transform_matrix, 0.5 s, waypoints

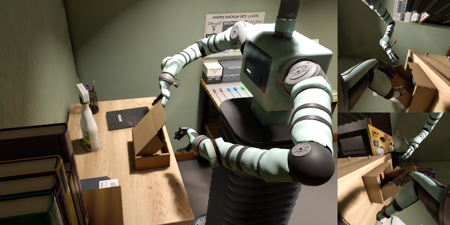R 417 -149 128, 60 18 -78, -10 98 15, 80, tips 13 -7 104, 18 84 106, 4 85 105. L 371 115 133, 56 -43 -71, 11 89 -44, 36, tips 12 -15 104, 18 -64 105, 3 -64 105. Base. Camera 549 881 773, -15 -83 -54, -99 17 1
right matrix: -0.790 -0.100 0.604 0.417 0.011 0.984 0.177 -0.149 -0.613 0.147 -0.777 0.128; gripper: 0.080; thumb: 0.013 -0.007 0.104; index: 0.018 0.084 0.106; middle: 0.004 0.085 0.105
left matrix: -0.823 0.110 0.558 0.371 -0.170 0.889 -0.426 0.115 -0.542 -0.445 -0.713 0.133; gripper: 0.036; thumb: 0.012 -0.015 0.104; index: 0.018 -0.064 0.105; middle: 0.003 -0.064 0.105
base: 0.000 0.000 0.000

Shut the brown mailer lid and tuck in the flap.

right matrix: -0.954 -0.100 0.283 0.483 -0.023 0.965 0.262 -0.137 -0.299 0.244 -0.923 0.140; thumb: 0.013 -0.007 0.105; index: 0.018 0.085 0.106; middle: 0.004 0.086 0.105
left matrix: -0.979 0.012 0.204 0.400 -0.110 0.808 -0.579 0.120 -0.172 -0.590 -0.789 0.164; thumb: 0.013 -0.015 0.104; middle: 0.003 -0.063 0.105
